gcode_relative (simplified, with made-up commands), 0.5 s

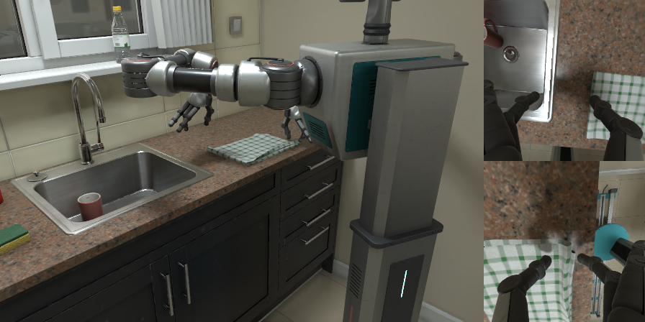R 569 -60 210, -3 -2 -100, -90 -43 3, 40, tips 0 -30 145, 23 101 130, 0 28 146, -23 101 131. L 556 364 323, 22 14 -97, 43 -90 -3, 79, tips 0 49 145, 23 -103 129, 0 -48 147, -23 -102 129. Base. Camera -783 679 750, 86 -32 -39, -35 -94 -2

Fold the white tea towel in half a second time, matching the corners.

T1 G91 G1 X-0.1 Y-0.1 Z7.3 A0.0 B0.0 C0.0 S40.7
T2 G91 G1 X0.0 Y0.0 Z0.0 A0.0 B0.0 C0.0 S80.3
